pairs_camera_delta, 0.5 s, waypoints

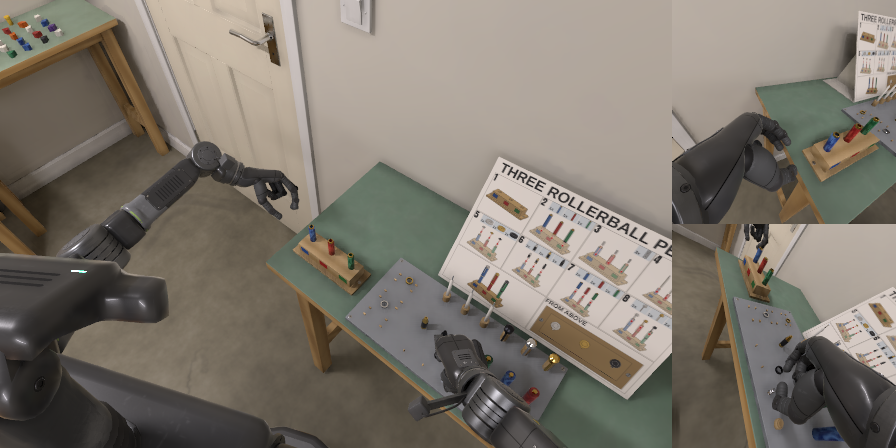R 203 274 825, 4 51 86, -11 -85 51, 7, tips 17 31 107, 18 63 108, 6 43 74, -10 40 66, -22 39 59. L -122 -35 1056, 46 85 26, -76 53 -37, 30, tips 15 -25 124, 23 -69 125, 6 -69 125, -10 -40 66, -21 -39 60. Base. Camera 868, -5 -61 -79

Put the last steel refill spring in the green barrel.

R: position x=+9 y=+29 z=+24 rotation rx=-0.2 ry=+0.0 rz=+0.0 grip=+1 thumb thumb_x=+0 thumb_y=+0 thumb_z=+0 index index_x=+0 index_y=+0 index_z=+0 middle middle_x=+0 middle_y=+0 middle_z=-1 ring ring_x=+0 ring_y=+0 ring_z=-1 little little_x=+0 little_y=+0 little_z=-1 | L: position x=+0 y=+0 z=+0 rotation rx=+0.0 ry=-0.1 rz=+0.0 grip=+1 thumb thumb_x=+0 thumb_y=+0 thumb_z=+0 index index_x=+0 index_y=+0 index_z=+0 middle middle_x=+0 middle_y=+0 middle_z=+0 ring ring_x=+0 ring_y=+0 ring_z=+0 little little_x=-1 little_y=+0 little_z=+0 | base forward=+0 left=+0 turn_left=+0.0
